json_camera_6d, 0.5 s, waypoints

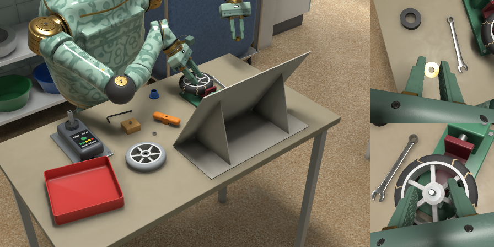R 40 -164 1738, 61 72 33, -27 58 -77, 45. L 196 -326 1821, 11 99 3, -99 11 -13, 21. Camera 1799, -1 -80 -60
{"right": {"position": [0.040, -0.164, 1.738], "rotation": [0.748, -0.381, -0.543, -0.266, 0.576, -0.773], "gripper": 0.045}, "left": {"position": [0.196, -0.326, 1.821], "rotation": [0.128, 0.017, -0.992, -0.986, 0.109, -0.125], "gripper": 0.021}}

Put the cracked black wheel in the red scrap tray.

{"right": {"position": [0.040, -0.168, 1.735], "rotation": [0.748, -0.381, -0.543, -0.267, 0.577, -0.772], "gripper": 0.000}, "left": {"position": [0.196, -0.326, 1.821], "rotation": [0.128, 0.017, -0.992, -0.986, 0.109, -0.125], "gripper": 0.000}}
